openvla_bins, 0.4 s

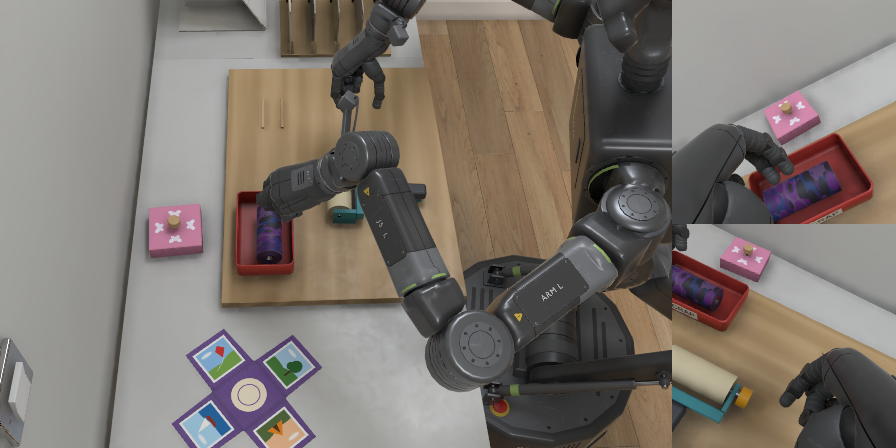R 44 -216 1392, 17 75 64, -99 11 13, 26, tips 14 18 124, 15 75 125, 6 43 74, -10 40 66, -21 39 60. L -66 -39 1266, -2 34 94, 100 -4 4, 51, tips 15 -14 125, 24 -79 125, 6 -80 125, -10 -40 66, -21 -39 60. Camera 1160, 4 -57 -82

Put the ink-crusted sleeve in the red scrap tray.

done
